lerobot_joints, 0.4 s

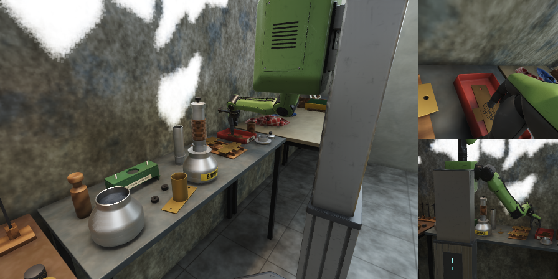R joints 9 35 80 -70 58, 484 -503 77, -3 -6 -100, 51 -86 4, 37, tips 15 12 125, 15 83 126, 6 44 74, -10 40 65. Torso joints 840. Base. Camera -110 622 480, 53 -78 -34, -83 -56 -2
{"j1.pos": 8.9, "j2.pos": 34.8, "j3.pos": 79.5, "j4.pos": -70.1, "j5.pos": 58.4, "grip.pos": 38, "thumb_x.pos": 14.8, "thumb_y.pos": 11.6, "thumb_z.pos": 124.8, "index_x.pos": 14.8, "index_y.pos": 82.8, "index_z.pos": 125.7, "middle_x.pos": 6.3, "middle_y.pos": 43.7, "middle_z.pos": 73.8, "ring_x.pos": -10.1, "ring_y.pos": 40.3, "ring_z.pos": 65.5, "t1.pos": 839.7, "forward.pos": 0.0, "left.pos": 0.0, "turn_left.pos": 0.0}

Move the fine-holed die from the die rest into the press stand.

{"j1.pos": -4.0, "j2.pos": 30.7, "j3.pos": 101.2, "j4.pos": -73.0, "j5.pos": 50.9, "grip.pos": 42, "thumb_x.pos": 14.6, "thumb_y.pos": 8.7, "thumb_z.pos": 124.8, "index_x.pos": 14.7, "index_y.pos": 85.5, "index_z.pos": 125.7, "middle_x.pos": 6.3, "middle_y.pos": 43.8, "middle_z.pos": 74.1, "ring_x.pos": -10.0, "ring_y.pos": 40.3, "ring_z.pos": 65.8, "t1.pos": 839.7, "forward.pos": 0.0, "left.pos": 0.0, "turn_left.pos": 0.0}
